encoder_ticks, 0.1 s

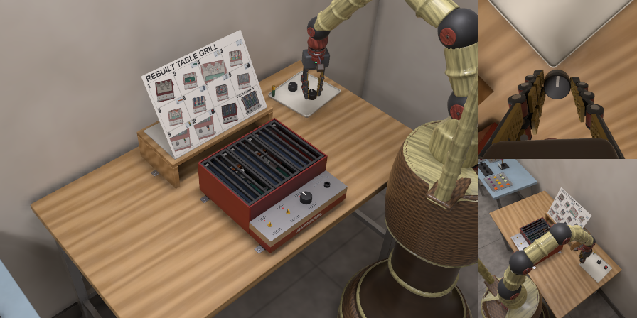R joints 8 26 36 80 -1 37 32, 634 -86 132, 0 -1 -100, -64 -77 0, 38. Torso joints 293. Base. Camera -339 1401 1503, 48 -53 -70, -74 -67 0
2139,2346,2452,2961,2042,2473,2414,38,293,0,0,2048

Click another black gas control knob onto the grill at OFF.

2082,2281,2470,3027,2048,2460,2415,28,293,0,0,2048
